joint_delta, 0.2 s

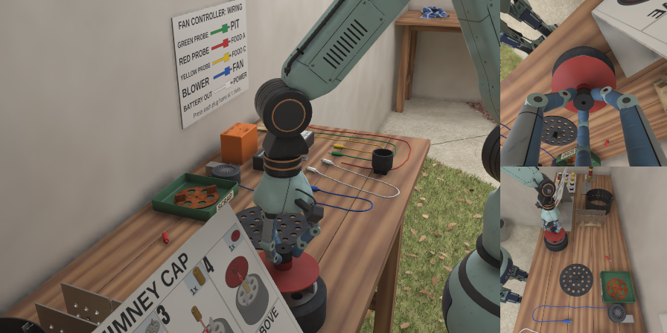R joints -34 11 121 -7 41 12, 316 218 133, 0 0 -100, 89 45 0, 24, tips 0 -20 146, 17 11 146, -18 10 146. Torso joints 277. Base. Camera 12 854 618, 45 -79 -42, -88 -48 -4

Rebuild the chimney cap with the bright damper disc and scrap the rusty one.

R500499500502500764487t500502499i497498499m503498499
